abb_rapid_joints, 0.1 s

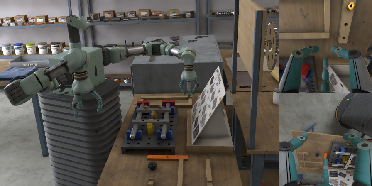R joints 118 73 -87 125 -119 139 95, 330 -358 270, 0 0 -100, 4 100 0, 103, tips 0 -60 147, 52 30 146, -51 29 147. L joints 91 54 -91 84 -124 109 44, 537 382 105, -1 0 -100, 64 76 -1, 39, tips 0 27 147, 24 -14 146, -24 -13 147. Torso joints 278. Base. Camera 1242 -1465 867, -46 81 -35, 88 47 -7
T_ROB_R: MoveAbsJ [117.6,73.3,-87.3,125.0,-119.4,139.2,94.9], vmax, fine, tool0;
T_ROB_R: g_MoveTo 102.9;
T_ROB_R: Set_thumb [0.0,-59.7,146.7];
T_ROB_R: Set_index [51.7,29.5,146.4];
T_ROB_R: Set_middle [-51.3,29.4,146.5];
T_ROB_L: MoveAbsJ [90.6,53.9,-91.0,83.6,-124.4,109.1,44.5], vmax, fine, tool0;
T_ROB_L: g_MoveTo 38.9;
T_ROB_L: Set_thumb [0.0,27.2,146.5];
T_ROB_L: Set_index [24.2,-14.0,146.3];
T_ROB_L: Set_middle [-23.6,-13.2,146.6];
Set_torso [278.5];
Set_base [0.0,0.0,0.0];

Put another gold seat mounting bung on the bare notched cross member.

T_ROB_R: g_MoveTo 103.5;
T_ROB_R: Set_thumb [0.0,-60.0,146.7];
T_ROB_R: Set_index [51.8,29.6,146.3];
T_ROB_R: Set_middle [-51.6,29.6,146.5];
T_ROB_L: MoveAbsJ [89.3,54.9,-92.2,70.6,-123.0,105.8,32.2], vmax, fine, tool0;
T_ROB_L: g_MoveTo 39.1;
T_ROB_L: Set_thumb [0.0,26.8,146.2];
T_ROB_L: Set_index [24.3,-14.0,146.3];
T_ROB_L: Set_middle [-23.5,-13.0,146.6];
Set_base [0.0,0.1,0.0];
